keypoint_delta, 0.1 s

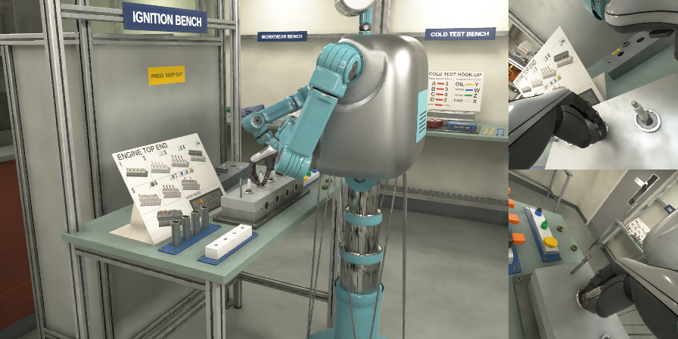R 102 466 1784, 0 100 0, 100 0 -1, 7, tips 15 36 124, 24 60 126, 6 57 125. L 24 466 1639, 0 100 0, 100 0 -5, 7, tips 16 -35 125, 24 -56 125, 7 -58 125. Base. Camera 572, 0 25 97, 100 0 0

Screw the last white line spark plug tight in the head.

R500500501508500502493500496t501506498i499496499m500498499 L499500500492500498507500502t501491497i499503499m500504498
